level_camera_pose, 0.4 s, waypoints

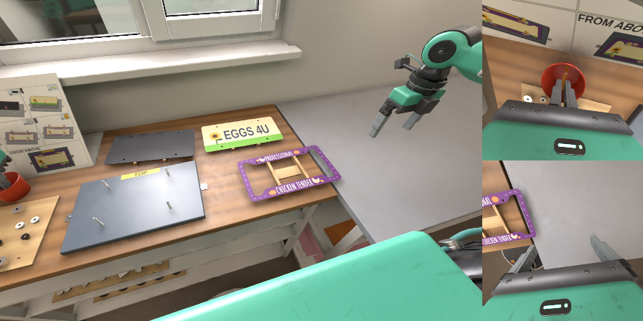R 425 350 434, 0 100 0, 96 0 28, 110. L -699 472 327, -15 99 -3, 95 15 28, 6. Base. Head -16 48. Camera 525, 0 75 67, 100 0 0
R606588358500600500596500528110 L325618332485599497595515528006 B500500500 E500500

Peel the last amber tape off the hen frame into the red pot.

L325622332485599497595515528000
